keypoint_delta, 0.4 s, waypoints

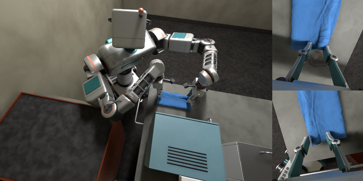R 192 781 424, 26 96 -6, -21 0 -98, 50. L 394 784 380, 0 100 0, 21 0 98, 36. Camera 1723, 2 87 49, 100 -2 0

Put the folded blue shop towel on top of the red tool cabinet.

R503486500499501499489503501 L501482500500500500500500500
